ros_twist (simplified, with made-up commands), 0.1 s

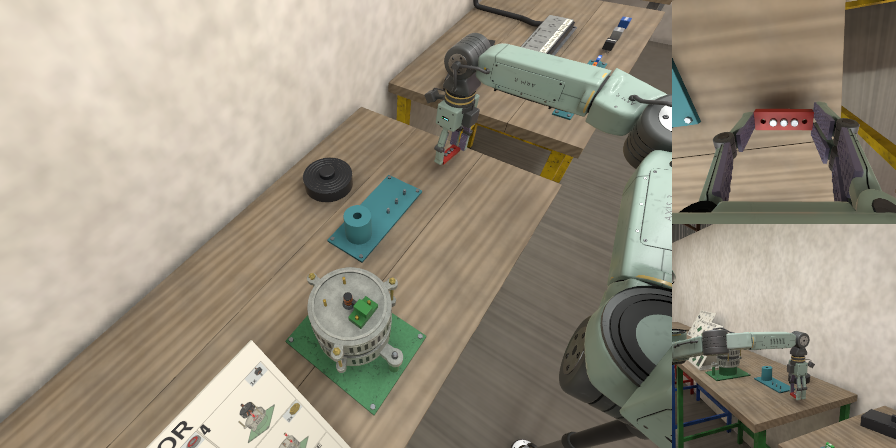R 739 -285 46, 0 0 -100, 9 -100 0, 67. Base. Camera 311 326 700, 53 -31 -79, -61 -79 -10

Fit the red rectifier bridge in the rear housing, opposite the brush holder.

twist: {linear: {x: -0.051, y: 0.143, z: 0.061}, angular: {x: 0.00, y: 0.00, z: 0.00}}
gripper: {position: 0.062}
cmd_vel: {linear: {x: 0.000, y: 0.000}, angular: {z: 0.00}}
